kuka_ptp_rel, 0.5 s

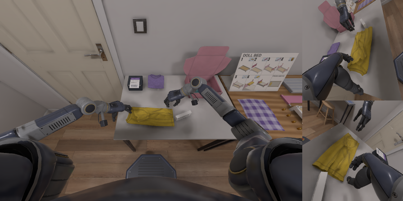R joints 47 52 -79 74 85 -73 -70, 484 -142 863, 0 0 -100, 3 100 0, 27, tips 15 26 124, 24 68 125, 6 68 125, -10 40 66, -21 39 60. L joints 76 69 -115 108 76 -40 -24, 394 184 882, 0 0 -100, -56 83 0, 96, tips 15 9 124, 24 -102 125, 6 -104 125, -10 -40 66, -22 -39 60. Torso joints 638. Base. Head 0 56. Camera 104 1 1487, 56 0 -83, 0 -100 0

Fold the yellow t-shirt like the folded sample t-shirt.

R: PTP_REL {A1 -0.04, A2 -0.77, A3 -0.42, A4 -0.10, A5 -0.46, A6 0.32, A7 -0.54}
R: GRIP(26.8)
L: PTP_REL {A1 -8.77, A2 -2.67, A3 1.27, A4 0.45, A5 -4.48, A6 -1.82, A7 3.69}
L: GRIP(80.2)
L: SET_thumb({thumb_x 0.3, thumb_y -5.2, thumb_z -0.9})
L: SET_index({index_x -0.2, index_y 7.5, index_z 0.1})
L: SET_middle({middle_x -0.1, middle_y 8.6, middle_z -0.1})
